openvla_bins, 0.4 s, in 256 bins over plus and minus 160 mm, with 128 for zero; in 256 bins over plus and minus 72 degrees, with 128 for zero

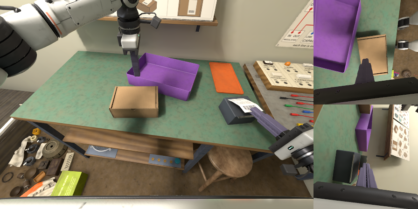R 382 26 481, -30 -66 69, -1 -72 -69, 0. L -85 -136 529, 0 62 78, 2 78 -62, 0. Base. Head 0 52. Camera 516, 0 -62 -78

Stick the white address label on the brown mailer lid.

61 77 147 128 129 129 9 128 128 128 128 128 128 0 128 128 128 128 128
